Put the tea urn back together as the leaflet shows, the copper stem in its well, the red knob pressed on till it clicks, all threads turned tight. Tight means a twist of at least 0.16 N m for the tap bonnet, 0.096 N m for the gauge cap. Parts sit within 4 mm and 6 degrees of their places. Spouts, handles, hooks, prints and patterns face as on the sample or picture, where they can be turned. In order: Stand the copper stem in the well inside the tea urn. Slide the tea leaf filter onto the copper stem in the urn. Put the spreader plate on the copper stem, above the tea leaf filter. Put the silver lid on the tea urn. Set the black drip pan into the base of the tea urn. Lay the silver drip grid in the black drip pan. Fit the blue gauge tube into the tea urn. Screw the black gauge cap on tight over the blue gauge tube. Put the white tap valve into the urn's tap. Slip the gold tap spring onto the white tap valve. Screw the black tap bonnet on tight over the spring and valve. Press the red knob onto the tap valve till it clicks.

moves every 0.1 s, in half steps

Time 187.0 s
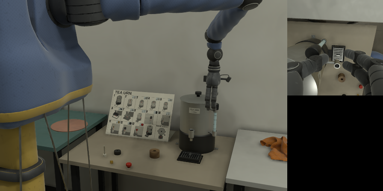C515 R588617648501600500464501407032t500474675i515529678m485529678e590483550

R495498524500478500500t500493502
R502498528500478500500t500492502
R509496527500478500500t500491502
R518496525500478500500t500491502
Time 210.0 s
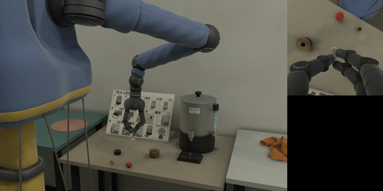C515 R488652659492600495400492498000t500489676i515510678m485505677e564527596

R594464494499514499500
R595464496500512500500
R593464497500512500500
R592466496499514499500e535466450
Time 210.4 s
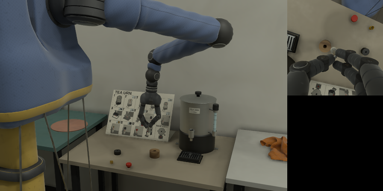C515 R509645658492600495401492508000t500489676i515510678m485505677e574521583

R591466494499514499500
R592464496501512499500
R594464494501512499500
R594466494499512499500
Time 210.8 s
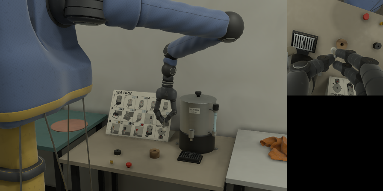C515 R529638657492600496402493518000t500489676i515510678m485505677e581514572

R594468494499512499500e520474462
R592468496499512499500e520474457
R594468494500514500500e518478458
R594472494501514499500e515482464
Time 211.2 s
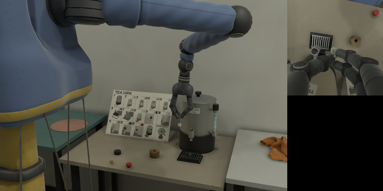C515 R551631656491600497404492527000t500489676i515510678m485505677e586509563

R589480496500512497500
R577492497499512499500
R544518497500508500500i500496498
R514536498501504499500
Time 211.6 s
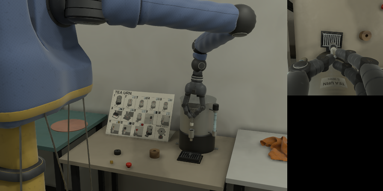C515 R564633656491600497406492534000t500489676i515509678m485505677e587508558

R499528499500502497500
R496508498i500497499
hold
hold
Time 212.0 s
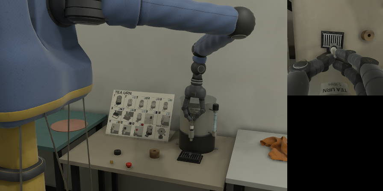C515 R564636656492600497406493535000t500489676i515510678m485505677e587510558

hold
hold
R497500500503500500500
R496502501507500499500
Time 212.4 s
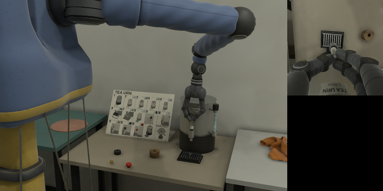C515 R564636656492600498406493535000t500489676i515510678m485505677e587510558

R496504501507500499500
R497506500
R496508498
R496510501
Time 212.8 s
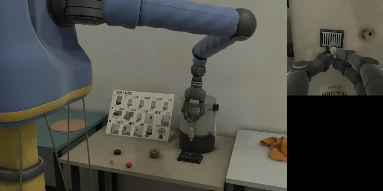C515 R564638656492600501406492534000t500489676i515510678m485505677e587511556

R496508501
hold
hold
R497500497
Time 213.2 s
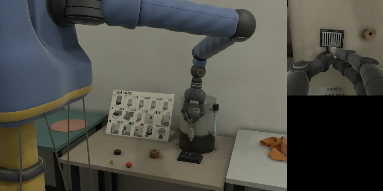C515 R564639656492600501406492534000t500489676i515510678m485505677e587512556

R497508497503500500500
R497518497506500500500
R497522497
R497522500503500500500t500503499i500495498m500499500e499508501
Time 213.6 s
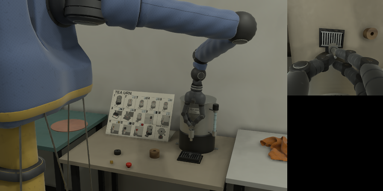C515 R564644656492600503406491534000t500489676i515510678m485505677e587514555

R499516501t500502499i500496498m500500501e497506508
R497512500
R497506500t500502500
Ri500497499m500500499
